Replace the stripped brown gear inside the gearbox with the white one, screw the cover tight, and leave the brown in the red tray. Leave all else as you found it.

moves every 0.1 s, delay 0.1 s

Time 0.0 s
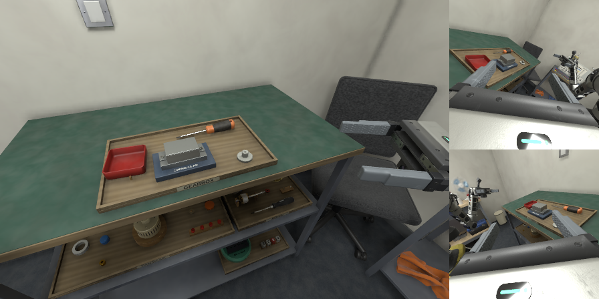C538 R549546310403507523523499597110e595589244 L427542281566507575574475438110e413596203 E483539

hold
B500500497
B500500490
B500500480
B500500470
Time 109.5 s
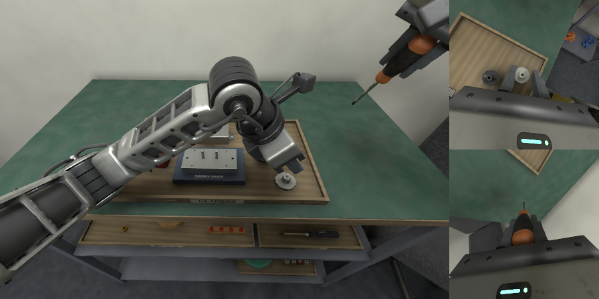C545 R573533334509587549431470566029e618507260 L534572311557581514524500403032e441567297 E503546

hold
hold
hold
L500510500
L500519500
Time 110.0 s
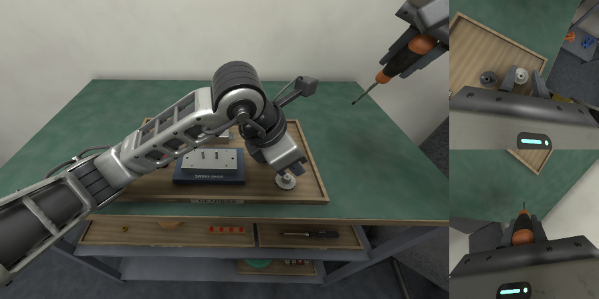C545 R573533334509587549431470566029e618507260 L534573311558580514524500403032e442568297 E503546

L500521501
L501517501
L500515500
L500512500
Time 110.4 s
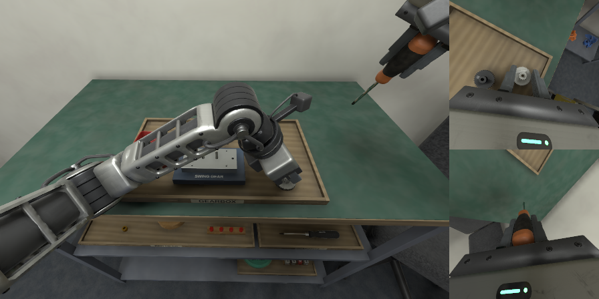C545 R573533334509587549431470566029e618507260 L535581311558580514524500403032e440571294 E503546

L500507500
hold
hold
hold
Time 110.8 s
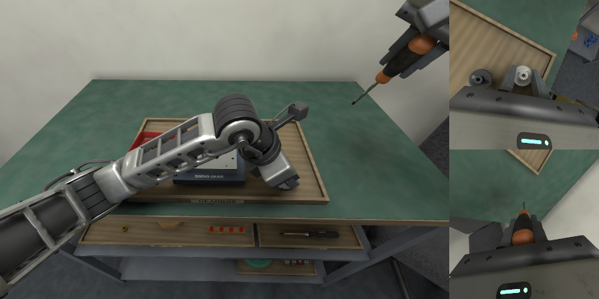C545 R573533334509587549431470566029e618507260 L534584311558580514524500403032e439572294 E503546

L500500500500500500468
hold
hold
hold
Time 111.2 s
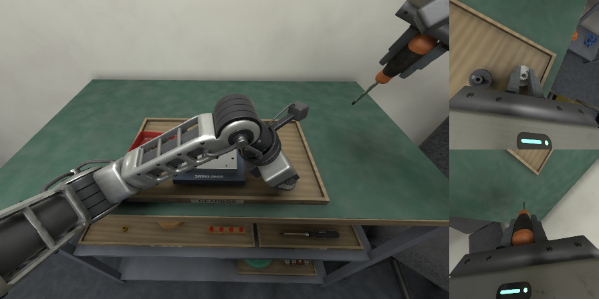C545 R573533334509587549431470566029e618507260 L534584311558580514524500403016e439572294 E503546

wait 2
L500486500
L499471500
L496459500500501500500e508483512
L489457502500502500500e503482511
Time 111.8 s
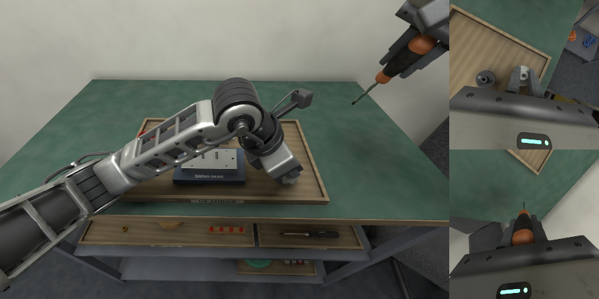C545 R573533334509587549431470566029e618507260 L534576311558580514524500403016e440569296 E503546

L474468506500504500500e486487507
L459483510500507500500e468494501
L448494512500508500500e457500494
L444498512500509500500
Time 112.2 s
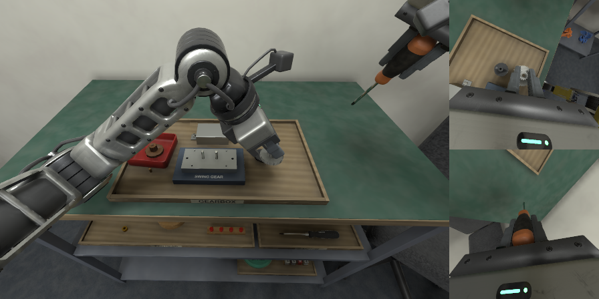C545 R573534334509587549431470566029e618507260 L518564315559580509515500401016e430565298 E503546

L443501513500509500500
L444501513500509500500
L449501511499509500500
L458502509500507501500
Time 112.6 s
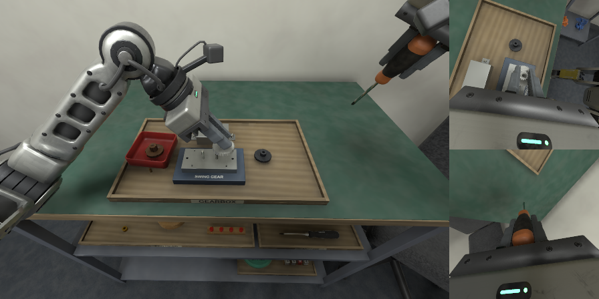C545 R573534334509587549431470566029e618507260 L495564320560580501502500400016e411564291 E503546

L475507506500504501500
L490511503
L498509501
L499505500500500500500
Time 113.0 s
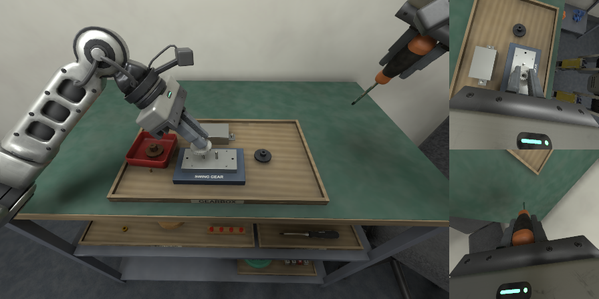C545 R573534334509587549431470566029e618507260 L488567322559580499498500400016e407564288 E503546

hold
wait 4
L501501500
L502502500
L502503500
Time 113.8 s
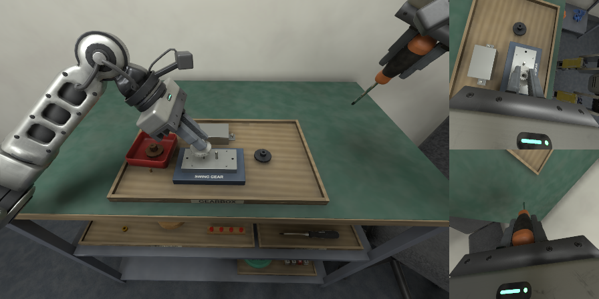C545 R573534334509587549431470566029e618507260 L488568322560580499498500400016e407565288 E503546

L501504500
L501505500
L500506500e502506497
L500506500
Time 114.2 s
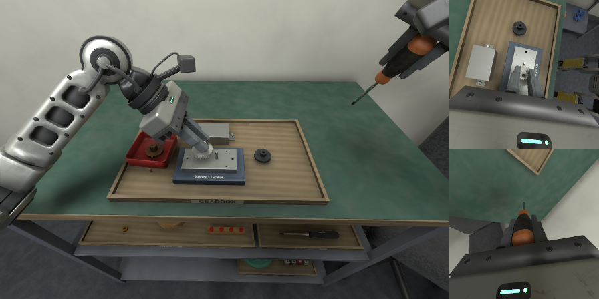C545 R573534334509587549431470566029e618507260 L489570322560580499498500400016e407565287 E503546

L500505500
L500505500
L500506500
L500506500
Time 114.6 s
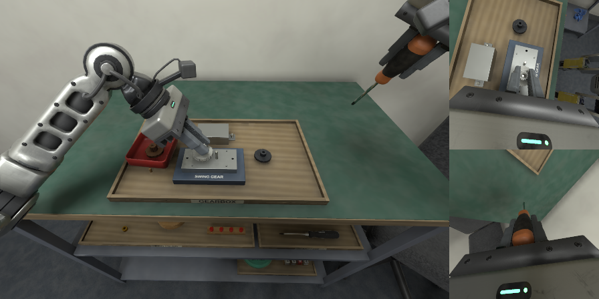C545 R573534334509587549431470566029e618507260 L489573322559580499498500400016e407567286 E503546

L500505500
L500505500
L500506500
L500505500
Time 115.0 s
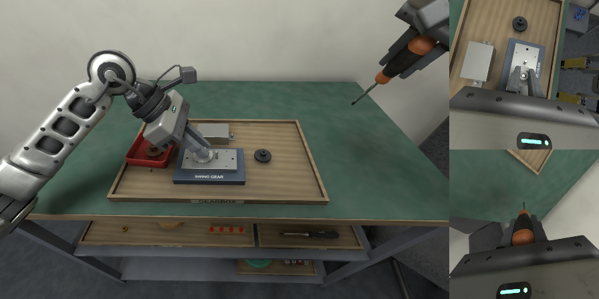C545 R573534334509587549431470566029e618507260 L489574322560580499498500400016e407568285 E503546

hold
hold
L500501500500500500516
hold
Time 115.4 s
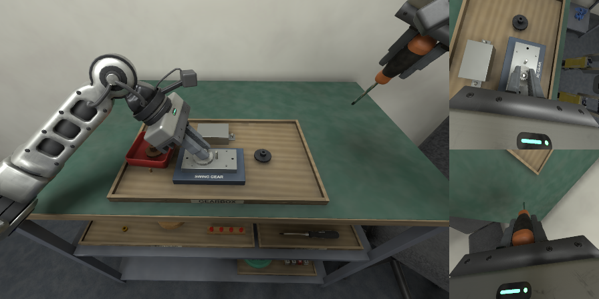C545 R573534334509587549431470566029e618507260 L489576322560580499498500400016e407568285 E503546

hold
hold
L500493500
L500482500
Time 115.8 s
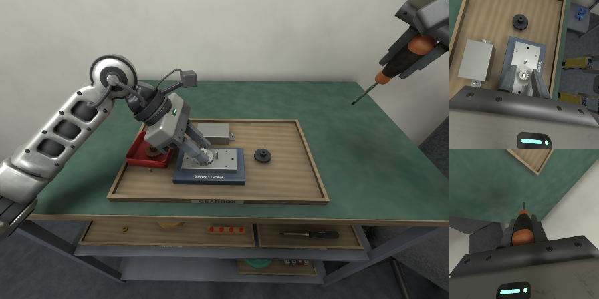C545 R573534334509587549431470566029e618507260 L488576322559580499498500400032e406568285 E503546

L508476502
L521478504
L535485506
L545492509
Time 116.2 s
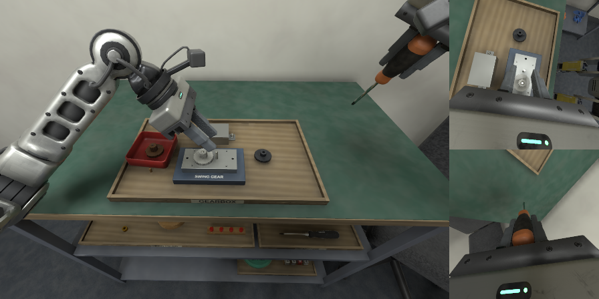C545 R573534334509587549431470566029e618507260 L494567323560580499498500400032e411565290 E503546

L550497510
L552498510500500499500
L547502509
L537509507e530502505
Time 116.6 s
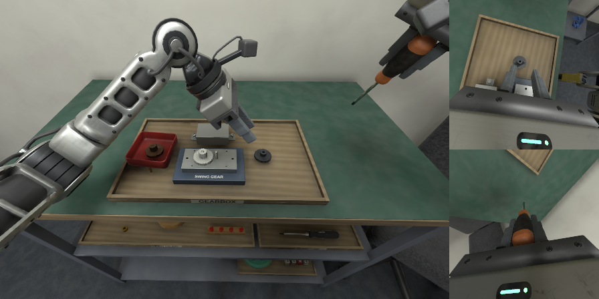C545 R573534334509587549431470566029e618507260 L518566327560580498497500400032e431561300 E503546

L523515505
L510518502
L502514501
L500508500
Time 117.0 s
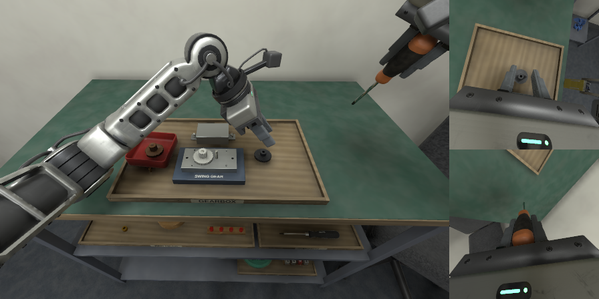C545 R573533334509587549431470566029e618507260 L524572328560580498498500400032e436563299 E503546

L500504500
hold
hold
hold
L499508500500499500500
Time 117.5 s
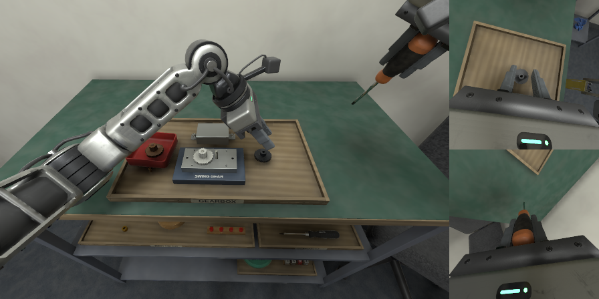C545 R573533334509587549431470566029e618507260 L524573328560580499498500400032e435564299 E503546

L500517501
L500519500
L500515500
L500513500
